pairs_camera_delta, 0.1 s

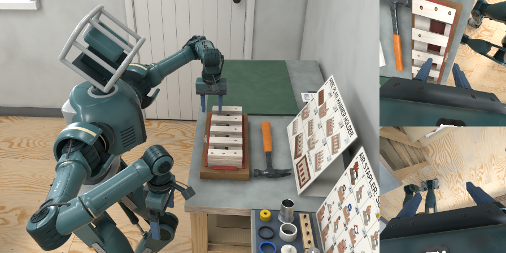R -72 255 1148, 3 82 57, -27 55 -79, 110. L 83 -67 1559, 4 82 57, -99 -2 11, 50. Base. Camera 1899, -3 -82 -56

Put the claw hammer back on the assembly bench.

done
